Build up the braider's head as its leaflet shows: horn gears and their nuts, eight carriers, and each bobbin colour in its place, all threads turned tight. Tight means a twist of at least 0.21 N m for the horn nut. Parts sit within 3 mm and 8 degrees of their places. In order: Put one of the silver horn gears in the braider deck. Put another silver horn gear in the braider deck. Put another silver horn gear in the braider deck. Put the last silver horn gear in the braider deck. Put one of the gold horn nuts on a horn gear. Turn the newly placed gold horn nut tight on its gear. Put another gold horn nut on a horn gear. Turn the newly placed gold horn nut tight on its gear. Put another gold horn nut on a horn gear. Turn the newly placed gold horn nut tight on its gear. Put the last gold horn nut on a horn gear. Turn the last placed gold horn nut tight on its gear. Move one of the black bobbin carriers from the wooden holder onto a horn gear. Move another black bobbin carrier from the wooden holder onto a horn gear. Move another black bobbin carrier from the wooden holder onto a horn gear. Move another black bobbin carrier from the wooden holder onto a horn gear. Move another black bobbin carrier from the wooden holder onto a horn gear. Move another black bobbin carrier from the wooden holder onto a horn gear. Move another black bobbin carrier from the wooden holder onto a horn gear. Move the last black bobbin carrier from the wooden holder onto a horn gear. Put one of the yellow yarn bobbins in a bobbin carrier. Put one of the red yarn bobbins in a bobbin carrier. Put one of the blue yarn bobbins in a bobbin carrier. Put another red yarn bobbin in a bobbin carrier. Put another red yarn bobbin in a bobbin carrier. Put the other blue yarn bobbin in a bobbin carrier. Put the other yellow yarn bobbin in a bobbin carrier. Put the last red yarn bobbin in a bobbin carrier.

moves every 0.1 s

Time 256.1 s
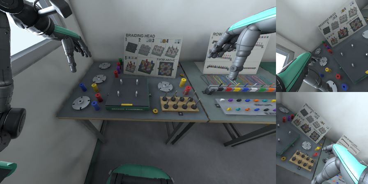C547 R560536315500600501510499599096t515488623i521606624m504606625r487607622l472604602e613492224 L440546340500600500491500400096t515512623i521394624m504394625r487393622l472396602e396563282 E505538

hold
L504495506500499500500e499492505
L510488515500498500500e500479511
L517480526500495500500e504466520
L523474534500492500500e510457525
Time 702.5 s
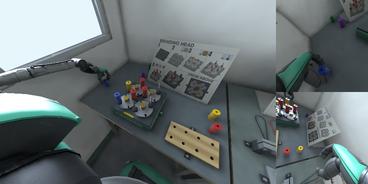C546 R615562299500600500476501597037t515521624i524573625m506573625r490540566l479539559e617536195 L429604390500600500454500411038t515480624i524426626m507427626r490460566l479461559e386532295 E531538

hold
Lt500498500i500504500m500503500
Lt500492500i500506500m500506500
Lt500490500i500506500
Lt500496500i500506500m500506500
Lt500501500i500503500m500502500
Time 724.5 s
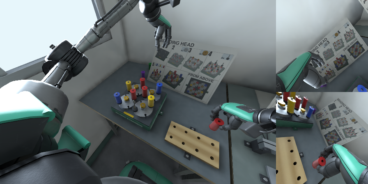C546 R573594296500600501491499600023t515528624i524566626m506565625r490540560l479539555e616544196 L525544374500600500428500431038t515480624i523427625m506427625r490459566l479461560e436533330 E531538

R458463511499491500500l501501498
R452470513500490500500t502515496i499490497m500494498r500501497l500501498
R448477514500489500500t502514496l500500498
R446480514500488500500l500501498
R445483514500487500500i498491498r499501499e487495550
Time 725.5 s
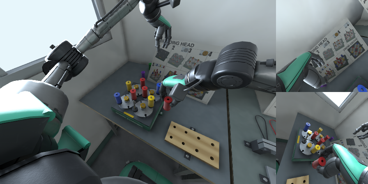C546 R520572311500600500451500587023t515528624i524566626m506565625r490543556l478542551e604540242 L525545374500600500428500431038t515480624i523427625m506427625r490459566l479461560e436533329 E531538

R446483514501489500500t502517496i499489497m500493498e467488541
R446484514501489500500t502520494i498488496m500492497e463488538
R446486515500490500500
R448489514500492501500t502518494m500493497
R458497511501495501500t503518495i498489497
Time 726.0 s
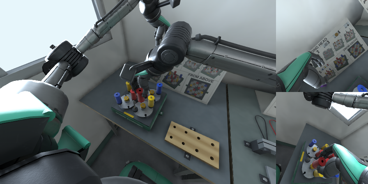C546 R496566318501600499438501579023t514528624i524566625m506565625r490543556l478542551e585535261 L525545374500600500428500431038t515480624i523427625m506427625r490459566l479461560e436533330 E531538

R471504508501496501500
R486506504
Rt501512497i499492498m500497499
hold
hold
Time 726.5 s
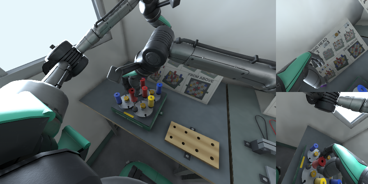C546 R488567320500600500435500576024t514527624i523566626m506566625r490543556l478542551e579535265 L525545374500600500428500431038t515480624i523427625m506427625r490459566l479461560e436533330 E531538

hold
R498502499
R497503499
R497503499
R499502500
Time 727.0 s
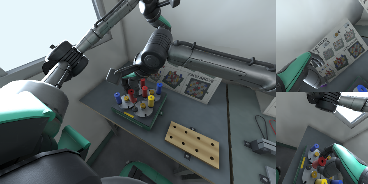C546 R487568320500600500435500576024t514527624i523566626m506566625r490543556l478542551e579536265 L525545374500600500428500431038t515480624i523427625m506427625r490459566l479461560e436533330 E531538

R500503499
R500504499
R500507500
R500509500
R500507499
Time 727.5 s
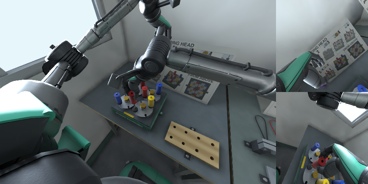C546 R487572320500600500435500576024t514527624i523566626m506566625r490543556l478542551e579537265 L525545374500600500428500431038t515480624i523427625m506427625r490459566l479461560e436533330 E531538

hold
hold
R500499500
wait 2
R500508500
R500517500
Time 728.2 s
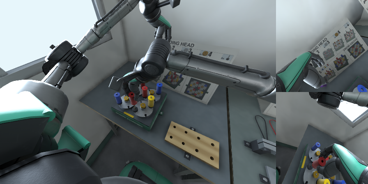C546 R487574320500600500435500576024t514527624i523566626m506566625r490543556l478542551e579538264 L525545374500600500428500431038t515480624i523427625m506427625r490459566l479461560e436533330 E531538

R500522499e502507499
R500522499
R500521499
R500520499
R500515500
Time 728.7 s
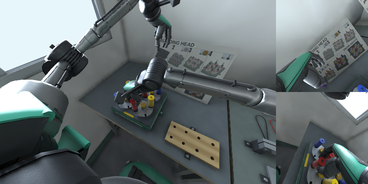C546 R487584319500600500435500576024t514527624i523566626m506566625r490543556l478542551e580542264 L525544374500600500428500431038t515480624i523427625m506427625r490459566l479461560e436533329 E531538

R500509500
R500503500
hold
Rt502512497i499491497
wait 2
Rt501506499i499495499m500498500
